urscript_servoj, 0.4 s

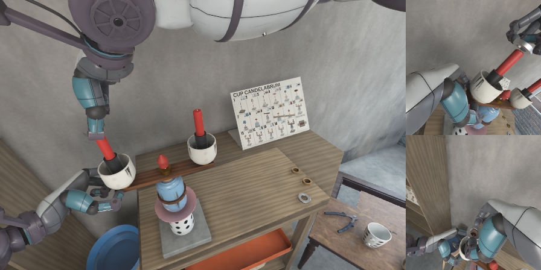R joints 123 19 -97 93 73 -67 95, 755 161 464, 2 35 -94, 99 -13 -3, 20, tips 25 30 134, 25 85 135, 9 56 78. L joints 48 29 -10 86 93 -73 20, 753 164 290, -28 -89 -37, -95 30 0, 19, tips 24 -30 133, 26 -85 135, 9 -55 78. Torso joints 535. Camera 374 142 652, 69 -41 -59, -57 -82 -10
servoj([2.1446, 0.3298, -1.6913, 1.6288, 1.2673, -1.1715, 1.6653]) # right
rq_move(212) # right
set_thumb([0.025, 0.030, 0.134]) # right
set_index([0.025, 0.085, 0.135]) # right
set_middle([0.009, 0.056, 0.078]) # right
servoj([0.8319, 0.4978, -0.1669, 1.5014, 1.6307, -1.2729, 0.3560]) # left
rq_move(214) # left
set_thumb([0.024, -0.030, 0.133]) # left
set_index([0.026, -0.085, 0.135]) # left
set_middle([0.009, -0.055, 0.078]) # left
set_torso([0.535])

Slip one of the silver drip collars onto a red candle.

servoj([2.1237, 0.3327, -1.6861, 1.6212, 1.2876, -1.1700, 1.6548]) # right
rq_move(244) # right
set_thumb([0.024, 0.035, 0.131]) # right
set_index([0.026, 0.079, 0.133]) # right
rq_move(245) # left
set_thumb([0.025, -0.039, 0.130]) # left
set_index([0.028, -0.073, 0.131]) # left
